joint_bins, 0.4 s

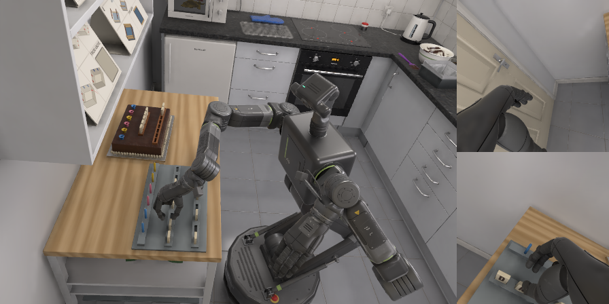R joints 106 -3 -92 69 -120 79 -86, 607 118 90, 8 19 -98, 97 -26 3, 20, tips 15 29 124, 24 64 125, 7 64 125, -10 40 66, -22 39 59. L joints 130 87 -71 120 85 -112 51, 343 433 258, 0 -1 -100, -91 -42 0, 96, tips 15 12 123, 21 -106 124, 4 -106 125, -13 -107 122, -28 -104 102. Torso joints 208. Base. Camera 726 831 999, -30 -71 -64, -95 28 12

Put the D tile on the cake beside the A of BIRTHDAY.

123 106 125 99 127 121 124 54 128 128 128 128 128 128 128 128 128 128 128 128 128 128 128 128 127 128 128 128 128 129 255 128 128 128 128 128 128 128 128 128 128 128 128 128 128 128 128 128 128 128
